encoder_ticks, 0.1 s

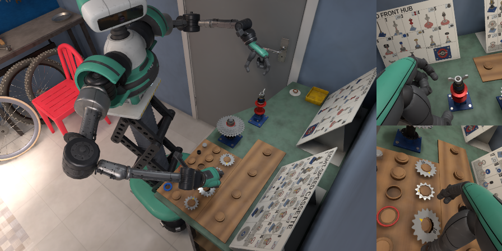R joints 84 78 -114 101 119 -35 -42, 400 -303 76, -17 11 -98, 71 71 -4, 88, tips 15 -5 124, 24 98 126, 6 98 125, -10 40 66, -22 39 60. L joints 45 59 -39 101 79 -60 25, 525 213 251, -8 -42 -90, -98 19 -1, 40, tips 15 -9 117, 15 -85 118, 6 -43 75, -9 -40 66, -21 -39 60. Torso joints 381. Base. Camera 567 -792 995, -26 62 -74, 95 28 -10
3005,2937,754,3193,3398,1647,1575,88,15,-5,124,24,98,126,6,98,125,-10,40,66,-22,39,60,2565,2723,1608,3200,2950,1365,2338,40,15,-9,117,15,-85,118,6,-43,75,-9,-40,66,-21,-39,60,381,0,0,2048

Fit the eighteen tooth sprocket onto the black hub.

2961,2888,790,3106,3520,1559,1390,88,15,-5,124,24,98,125,6,98,125,-10,40,66,-21,39,60,2565,2723,1608,3200,2951,1365,2338,40,16,-9,117,15,-84,118,6,-43,75,-9,-40,65,-21,-39,60,381,0,0,2048
